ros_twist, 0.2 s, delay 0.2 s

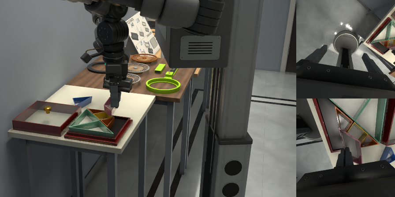R 272 -295 89, 10 -3 -99, 95 -29 10, 2. L 292 77 284, 0 0 -100, 0 -100 0, 110. Camera 327 1362 821, -10 -91 -39, -99 10 2

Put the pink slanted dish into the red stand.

right_twist: {linear: {x: -0.016, y: 0.167, z: -0.017}, angular: {x: -0.03, y: 0.01, z: -0.07}}
right_gripper: {position: 0.000}
left_twist: {linear: {x: 0.000, y: 0.000, z: 0.000}, angular: {x: 0.00, y: 0.00, z: 0.00}}
left_gripper: {position: 0.110}
